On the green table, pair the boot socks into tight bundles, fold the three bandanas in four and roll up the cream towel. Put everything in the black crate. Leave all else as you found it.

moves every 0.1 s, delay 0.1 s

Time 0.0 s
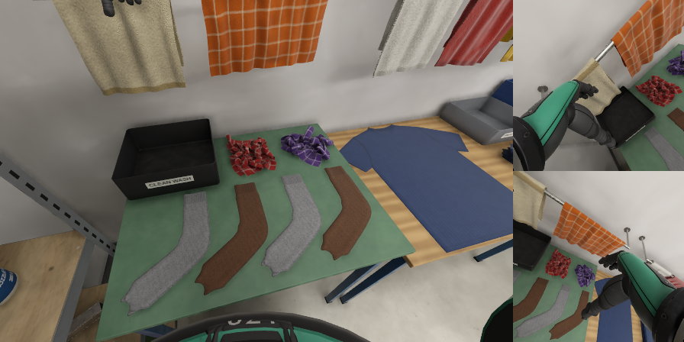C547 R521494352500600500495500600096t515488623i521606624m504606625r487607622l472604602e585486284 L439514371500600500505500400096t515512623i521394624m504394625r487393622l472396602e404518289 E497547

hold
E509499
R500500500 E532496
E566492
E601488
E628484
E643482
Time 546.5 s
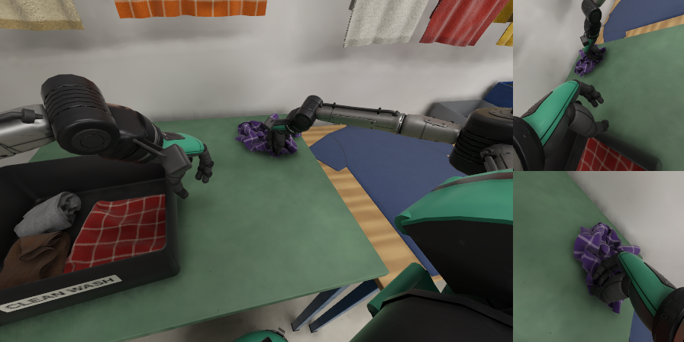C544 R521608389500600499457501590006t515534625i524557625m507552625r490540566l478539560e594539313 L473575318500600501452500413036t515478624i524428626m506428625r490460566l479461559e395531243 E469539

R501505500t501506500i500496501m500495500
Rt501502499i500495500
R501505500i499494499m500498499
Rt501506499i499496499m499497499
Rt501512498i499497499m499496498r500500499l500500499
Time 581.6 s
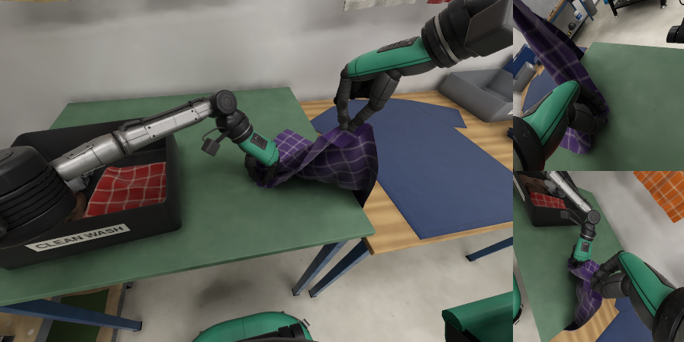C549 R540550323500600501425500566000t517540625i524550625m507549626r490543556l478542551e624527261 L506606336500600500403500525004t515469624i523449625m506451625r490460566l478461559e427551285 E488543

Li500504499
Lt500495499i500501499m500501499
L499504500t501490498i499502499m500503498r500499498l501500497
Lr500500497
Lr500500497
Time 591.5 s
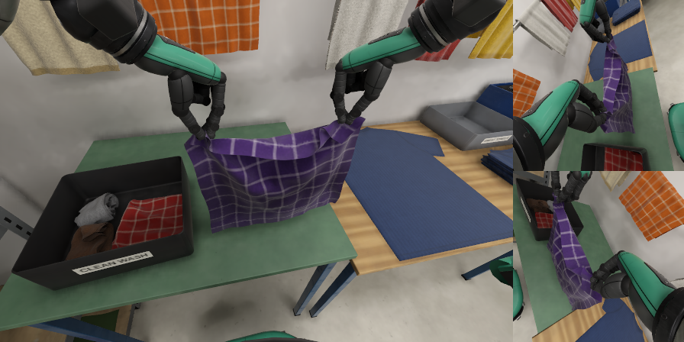C545 R540544332500600500422500562000t517540625i524550625m507549626r490543556l478542551e620534274 L481544320500600500423500436000t515465624i523452624m506453625r490457556l478458551e396538273 E488543

hold
R502503502 L499500503500497500500
R503507506 L499501506500494500500
R504512512500501500500 L498503511499492500500
R504515517500501501500 L497505516499493500500
R503517522 L496509521
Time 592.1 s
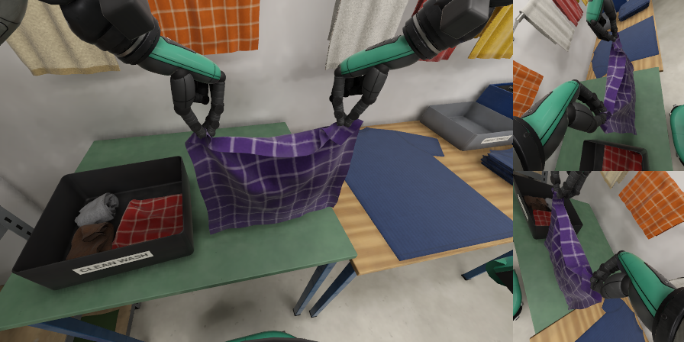C545 R541547335500600500422500563000t517540625i524550625m507549626r490543556l478542551e620535274 L480545323500600500428500430000t515465624i523452624m506453625r490457556l478458551e397538274 E488543

R501518525 L495513524
R499518525 L495515525
R498519525 L495517524
R497520524 L495518523
R496520523 L495519523
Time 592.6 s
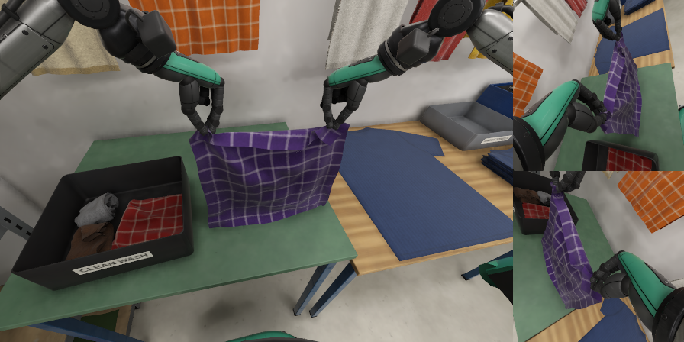C545 R541557347499600499422500563000t517540625i524550625m507549626r490543556l478542551e617539278 L478552335500600499429499429000t515465624i523452624m506453625r490457556l478458551e399541275 E488543

R495521522 L495520522
R495521522 L496521522
R495522522 L496522522
R496522521 L496522522
R496522521 L495522521
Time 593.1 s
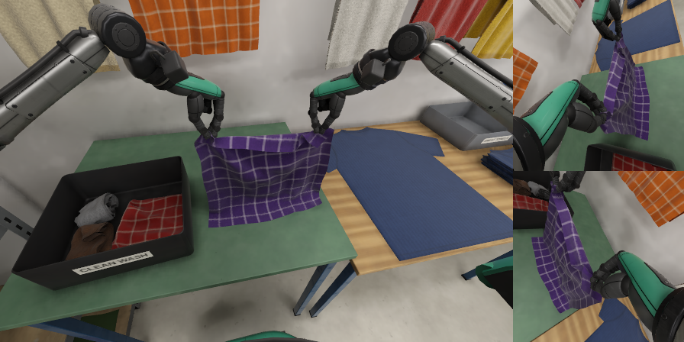C545 R538568359499600499422500563000t517540625i524550625m507549626r490543556l478542551e612545285 L476563346500600499429499429000t515465624i523452624m506453625r490457556l478458551e401545276 E488543

R496523521 L496523520
R496523521 L496523520
R496523520 L496523521
R496522520 L495523522
R496522521 L495523521
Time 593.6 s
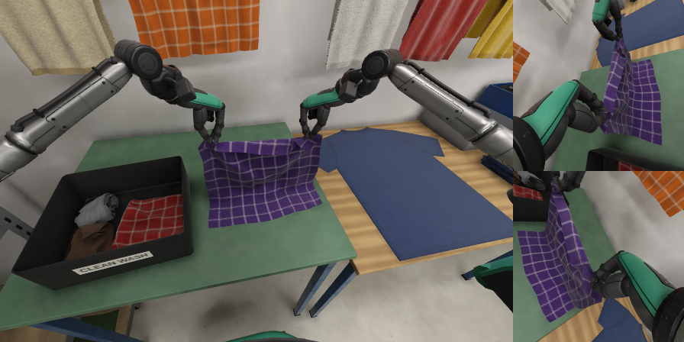C545 R536580369499600499422500563000t517540625i524550625m507549626r490543556l478542551e606551290 L474575357500600499429499429000t515465624i523452624m506453625r490457556l478458551e405549278 E488543

R496523521 L496522521
R496523521 L496522520
R497521519501500499500 L496521518
R497517516 L497518516
R497513512 L498513512
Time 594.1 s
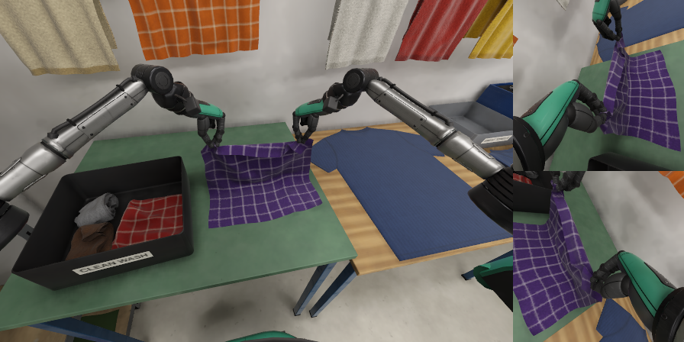C545 R534591379500600499422500563000t517540625i524550625m507549626r490543556l478542551e598556295 L471586367500600499429499429000t515465624i523452624m506453625r490457556l478458551e411552280 E488543

R498509508 L499509508
R499505504 L499504504
R500501501 L499501501
hold
hold
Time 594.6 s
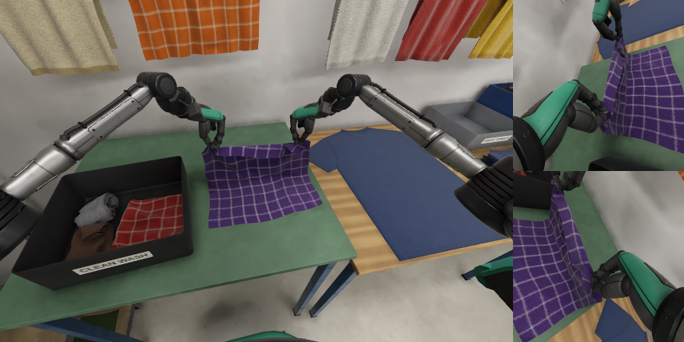C545 R533595383500600500422500563000t517540625i524550625m507549626r490543556l478542551e595557297 L471589370500600500430500429000t515465624i523452624m506453625r490457556l478458551e413553282 E488543

hold
hold
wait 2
R501503496 L502503495500499500500
R502506493 L503507490
R503511489 L504512484500499500500e489506492
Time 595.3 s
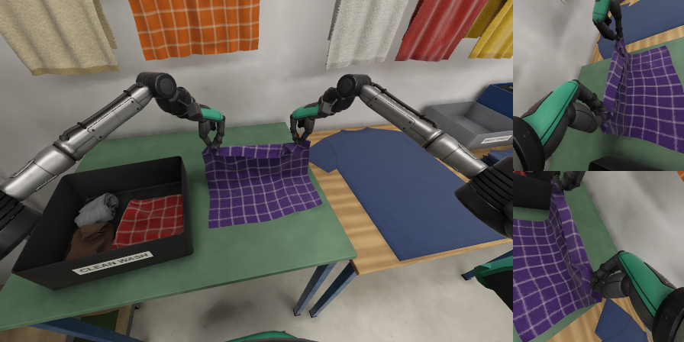C545 R533595382500600500422500563000t517540625i524550625m507549626r490543556l478542551e595557297 L471590370500600500430500429000t515465624i523452624m506453625r490457556l478458551e413554281 E488543

R504513487 L505515481500498500500
R504516485 L506518478
R505517484 L506520477500498500500
R505518483 L506521476500498500500
R505518483500499500500 L506521476500498500500
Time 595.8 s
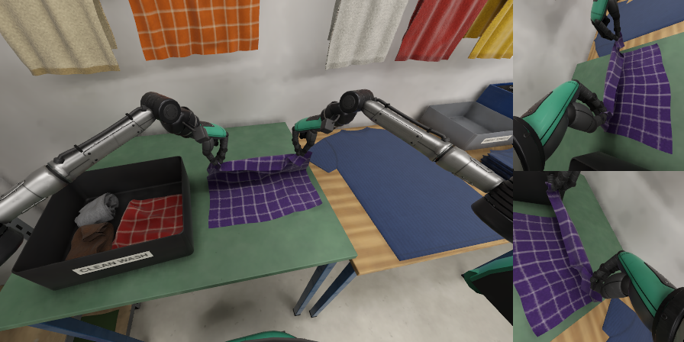C545 R535602376500600500422500563000t517540625i524550625m507549626r490543556l478542551e600559292 L474598360500600500432500427000t515465624i523452624m506453625r490457556l478458551e407558276 E488543

R505517483500498500500 L506521476500498500500
R505518483499497500500 L506521477500498500500
R505518484e510498489 L506523477
R504519484500498501500 L505523479500499500500
R505520484 L505524479
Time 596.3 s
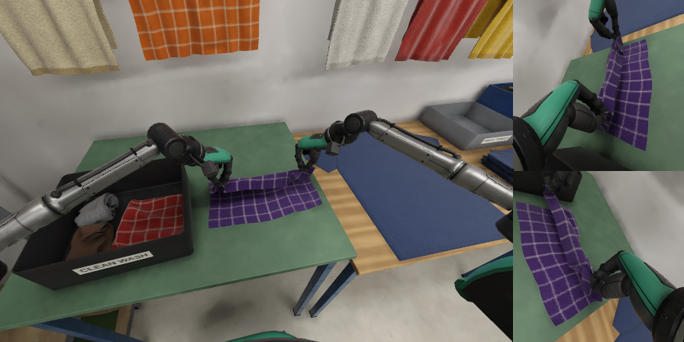C545 R538611367500600500420500560000t517540625i524550625m507549626r490543556l478542551e606560285 L477609348500600500434500425000t515465624i523452624m506453625r490457556l478458551e403565269 E488543

R504522484 L505525480
R503522486 L504526483
R502524489 L502527487
R501524495 L501527493e501507496
R500523499 L500525498
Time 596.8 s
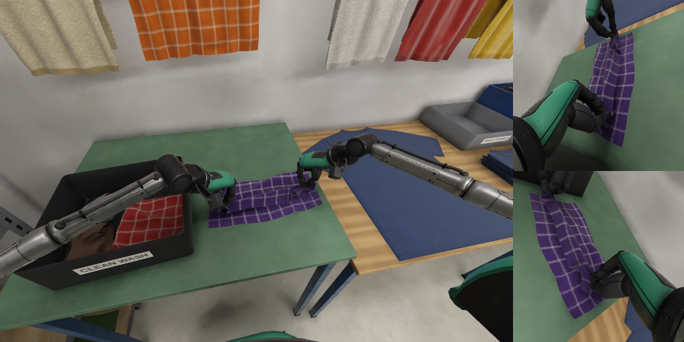C544 R540622360499600500420499560000t517540625i524550625m507549626r490543556l478542551e609561280 L479622339500600500435500424000t515465624i523452624m506453625r490457556l478458551e401570263 E488543

R500518502 L500519502
R500512502 L500513502
R500506501500500499500 L500506502
hold
hold
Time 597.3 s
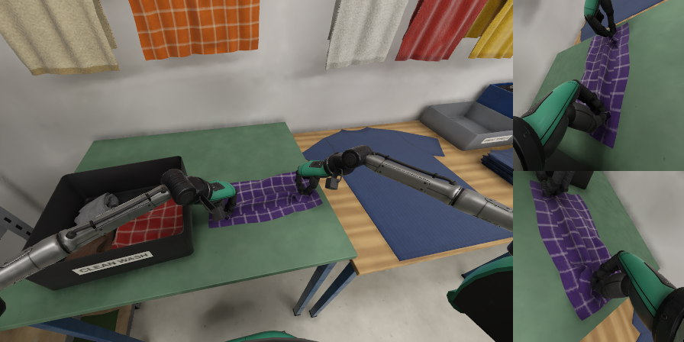C545 R540630360499600500420500560000t517540625i524550625m507549626r490543556l478542551e607564280 L479630339500600500435500424000t515465624i523452624m506453625r490457556l478458551e402572262 E488543

hold
R500497500 L500497499
R501493499 L500494499
R502489498 L501490498
R502486495 L501487497
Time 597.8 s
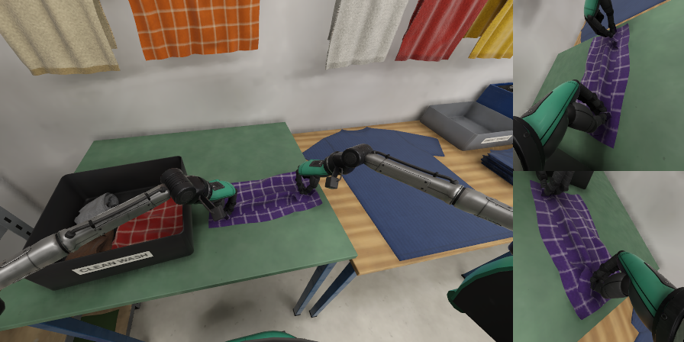C545 R540629360500600500420500560000t517540625i524550625m507549626r490543556l478542551e608563280 L479629339500600500435500424000t515465624i523452624m506453625r490457556l478458551e402572262 E488543

R502485493 L502486495
R503486490 L503488493
R505491487 L504492489
R506496485 L504497486
R505499483 L504499485
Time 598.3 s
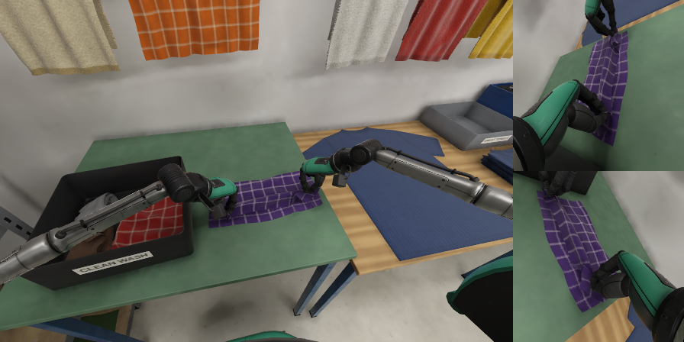C545 R542623355500600500420500560000t517540625i524550625m507549626r490543556l478542551e612559278 L480623335500600500435500424000t515465624i523452624m506453625r490457556l478458551e400571262 E488543

R505501483 L504501486
R503505489 L503504490
R502510495 L501509496
R500513502 L500513502
R499515506 L499514507
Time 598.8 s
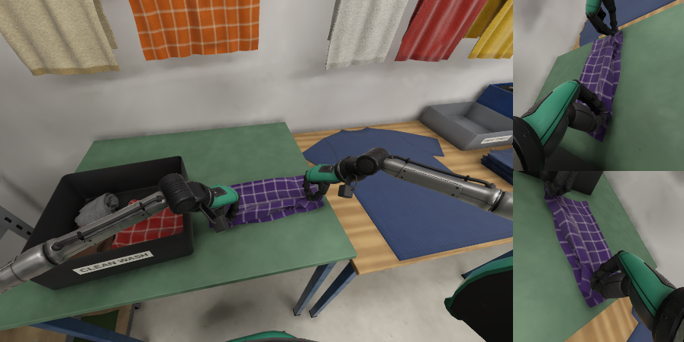C545 R544625350500600500420500560000t517540625i524550625m507549626r490543556l478542551e615556274 L482626331500600500435500424000t515465624i523452624m506453625r490457556l478458551e399572260 E488543

R498513509 L498512508
R498510509 L498509509
R499506508 L499506507
R499504506 L499504505
hold
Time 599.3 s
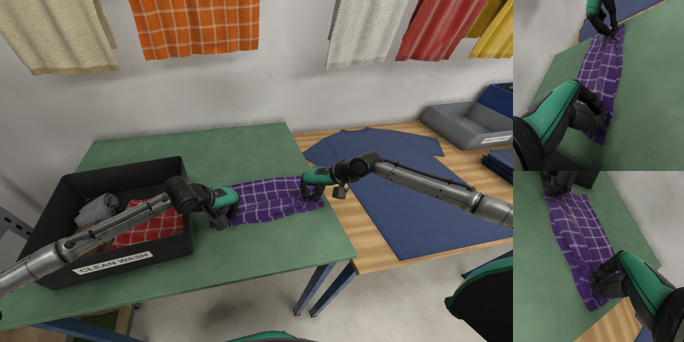C545 R543631354500600500420500560000t517540625i524550625m507549626r490543556l478542551e612561276 L481631335500600500435500424000t515465624i523452624m506453625r490457556l478458551e402574260 E488543

L499500501
hold
hold
L500500500
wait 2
R500500500500497500500 L500500500500502500500
R500499501500494500500 L500499500500504500500
R500498501500491500500 L500499500500506500500
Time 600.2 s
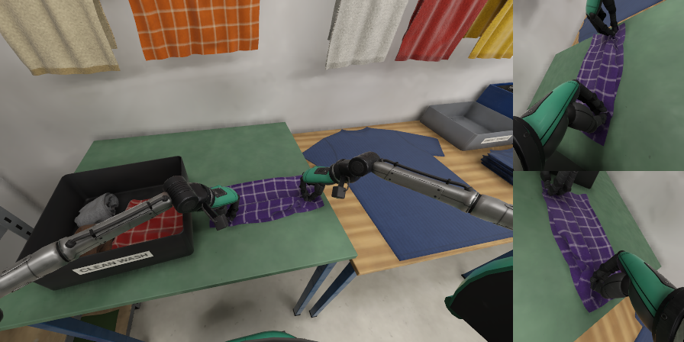C545 R543631354500600500419500559000t517540625i524550625m507549626r490543556l478542551e611561277 L481631335500600500434500425000t515465624i523452624m506453625r490457556l478458551e402574261 E488543

R500498501500488501500 L500499500500508500500
R500499501500486501500 L500499500500509500500
R500499500500485500500 L500499500499510500500
R500499500500484500500 L500499500499510500500
R500499501500484500500e493501509 L500499500500511500500
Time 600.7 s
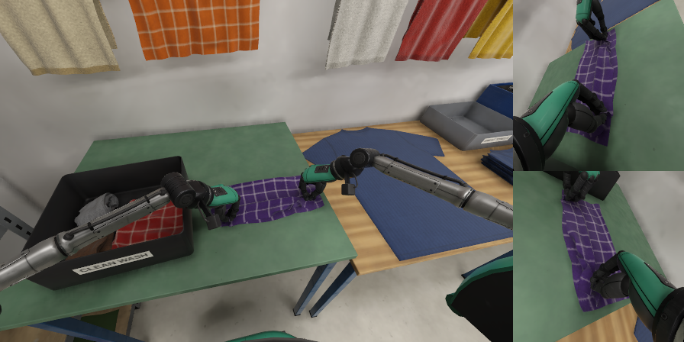C545 R543631355499600500409499541000t517540625i524550625m507549626r490543556l478542551e609563279 L481631335500600500424500435000t515465624i523452624m506453625r490457556l478458551e402572262 E488543

R500500501500484500500 L500499500500511500500
R500500500500485500500 L500499500500510500500
R500501500500487500500 L500501500500509500500
R500503500500489500500 L501503500500508500500
R500505500500492500500 L500505500500505500500e502498504
